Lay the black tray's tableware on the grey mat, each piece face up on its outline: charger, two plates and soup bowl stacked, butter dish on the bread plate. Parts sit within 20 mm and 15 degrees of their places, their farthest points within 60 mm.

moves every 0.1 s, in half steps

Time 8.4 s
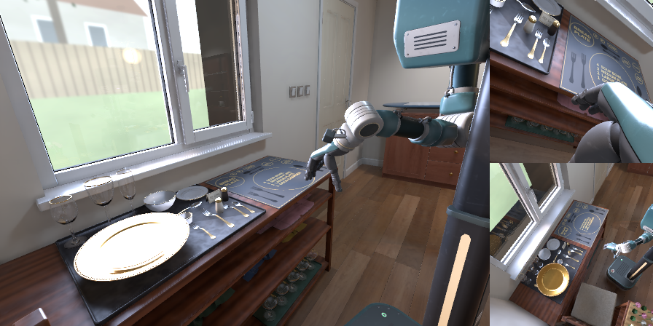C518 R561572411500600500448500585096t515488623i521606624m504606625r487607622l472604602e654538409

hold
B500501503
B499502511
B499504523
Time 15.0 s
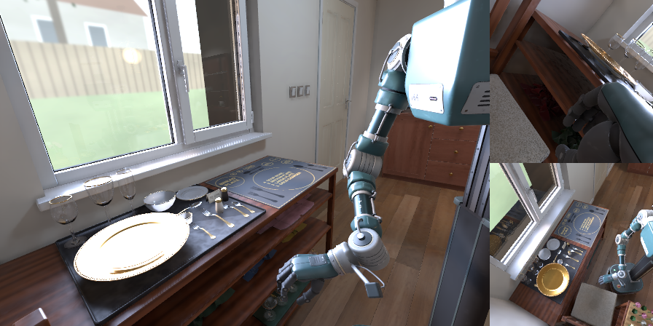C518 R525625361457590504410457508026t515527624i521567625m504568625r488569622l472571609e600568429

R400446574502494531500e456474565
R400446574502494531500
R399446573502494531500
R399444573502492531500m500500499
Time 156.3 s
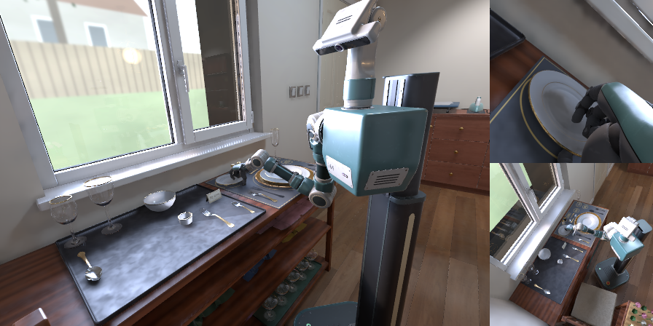C518 R486618532477595521430469565026t517516607i518570607m507543570r490540560l478539555e583615474

R505496496t497489499m500500504r500500506l501500502
R505498496t498494499m500501503r500500504l501500502
R505498496i499501500r500501503
R503498495t500499499l500500502
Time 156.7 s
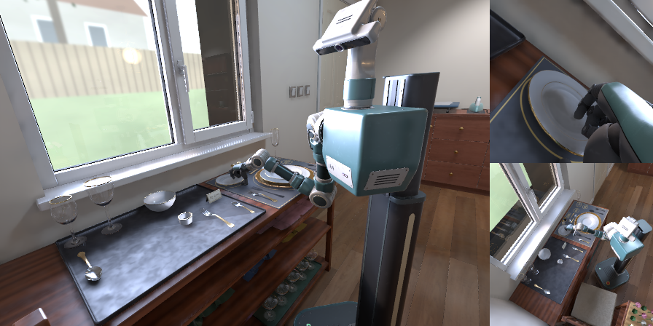C518 R487617531477595521430469565035t514510608i516575608m507544574r490540565l479539557e584615474

R505496493t501500499m500500501r500500501
R506494492t501503500l500500502
R509486491t502505499
R511474491t501506499
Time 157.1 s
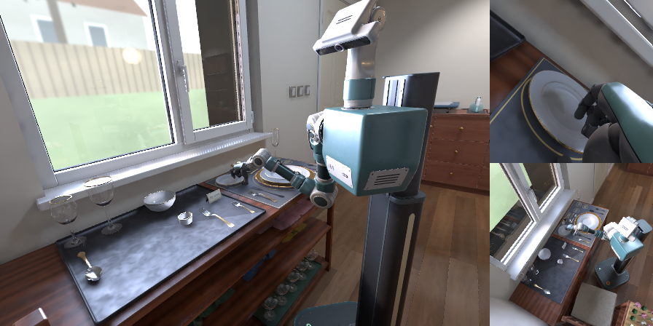C518 R488615530477595521430469565031t515513608i516575608m507544574r490540566l478539559e585615474

R513454489t501506499
R514442483
R532448462
R551466438
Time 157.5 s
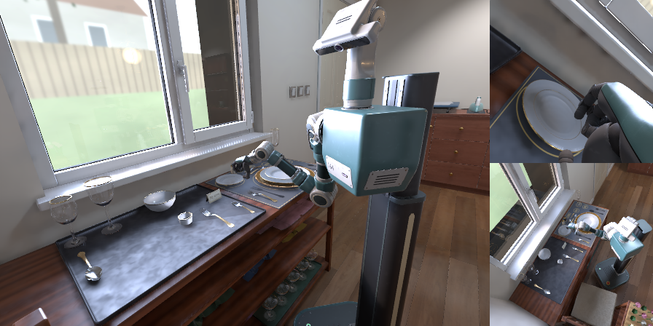C518 R493606525477595521430469565026t516518607i516575608m507544574r490540566l478539559e585614475

R558484433e558500470
R550494444e569488490
R530500468e551486504
hold
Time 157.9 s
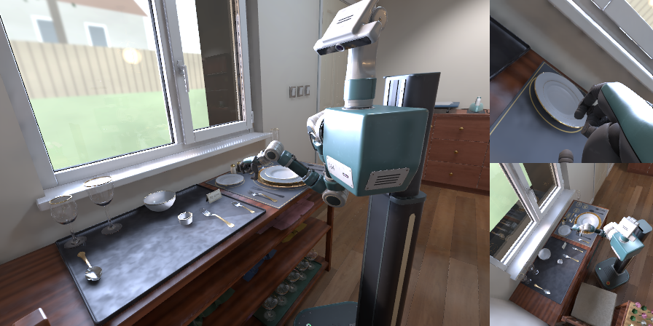C518 R502605515476595521431468565026t516518607i516575608m507544574r490540566l478539559e597613471

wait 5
R500500497
hold
hold
hold
R498496499
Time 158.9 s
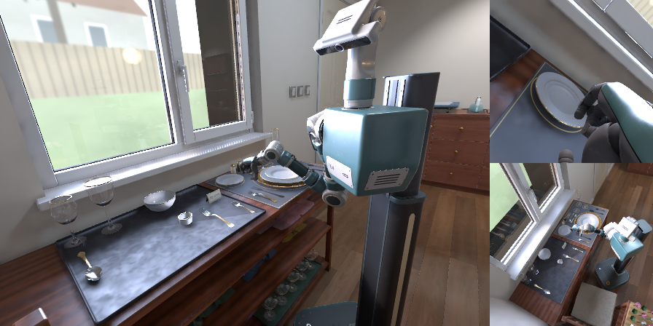C518 R501605515477595521430469565026t516518607i516575608m507544574r490540566l478539559e597613472

R498484499e502484501
R501468498e502466501
R501450498e500454503
R501442498e494454508
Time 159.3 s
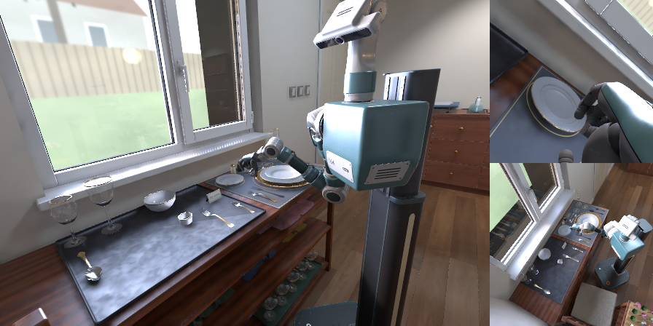C518 R501599515477595521430469565026t516518607i516575608m507544574r490540566l478539559e596608472

R500446497e495454507
R501454498e499456502
R501458498e501456498
R501456498e501456498
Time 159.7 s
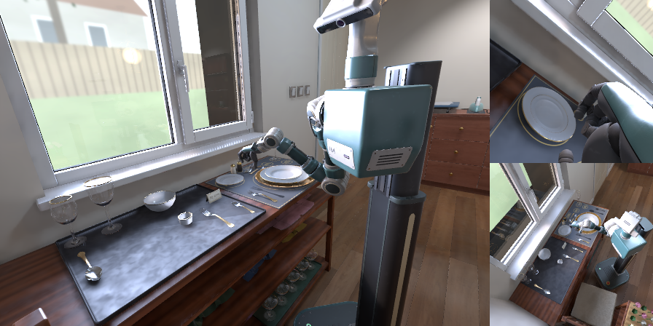C518 R501589515477595521430469565026t516518607i516575608m507544574r490540566l478539559e596599473

R500458497e503454500
R500468497e507454493
R501484498e506472495
R501496498e503490495
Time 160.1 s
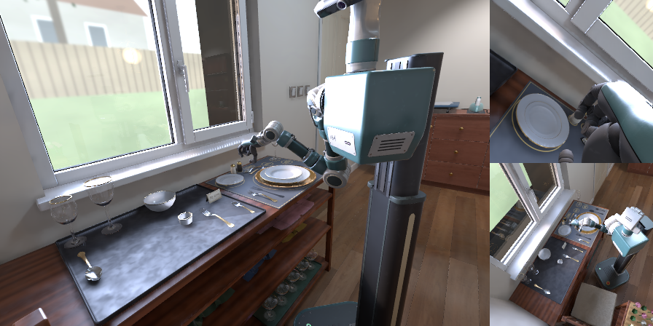C518 R501583515477595521430469565026t516518607i516575608m507544574r490540566l478539559e597590472

hold
hold
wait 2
B500500502
B501500510
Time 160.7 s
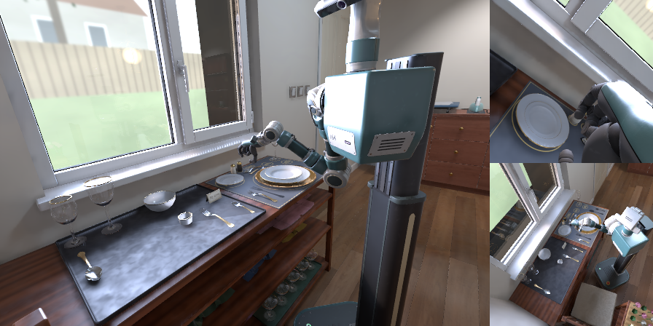C518 R501583515477595521430469565026t516518607i516575608m507544574r490540566l478539559e597590471

B502501523
B503502537
B504502549
B505502560
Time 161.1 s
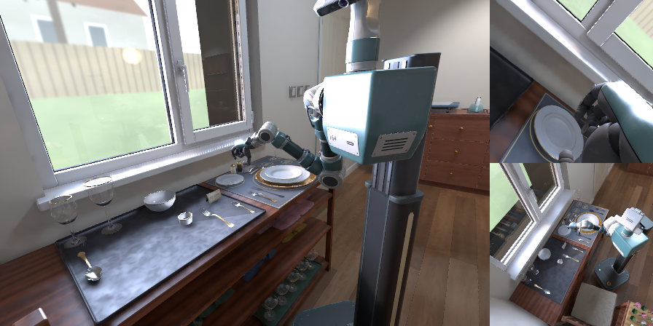C518 R491583506475595519425469558026t516518607i516575608m507544574r490540566l478539559e590590471

B506502569
B507503576
B507503580
B508503583
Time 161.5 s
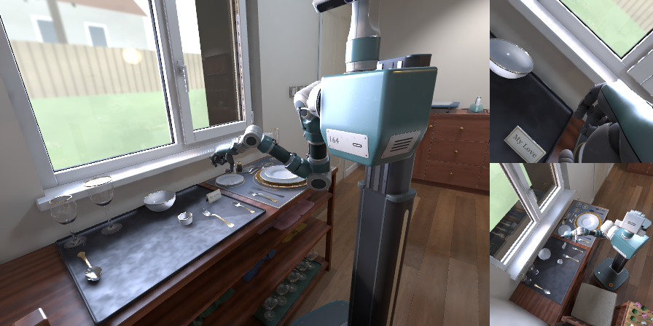C518 R471583481472595513415469542026t516518607i516575608m507544574r490540566l478539559e575590467

B507503583
B507503581
B506503577
B506503571
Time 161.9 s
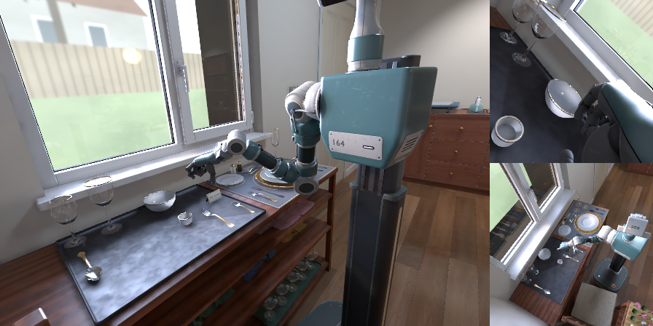C518 R454583450469595507407469521026t516518607i516575608m507544574r490540566l478539559e559590460

B506502563
B505502553
B504501541
B502501528
